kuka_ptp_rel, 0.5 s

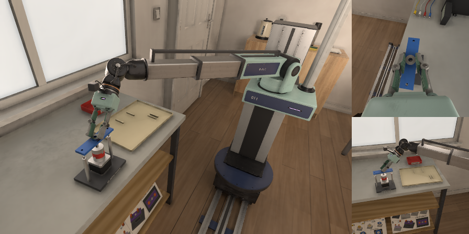R joints 37 94 195 192 -137 65 -62, 896 -460 174, 74 21 -63, 27 -96 0, 24. Torso joints 555. Camera 1248 -20 604, -75 -35 -56, -47 88 7

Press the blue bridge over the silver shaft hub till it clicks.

PTP_REL {A1 0.00, A2 -0.79, A3 -0.3, A4 -0.3, A5 0.26, A6 -0.57, A7 -0.60}
GRIP(0.0)
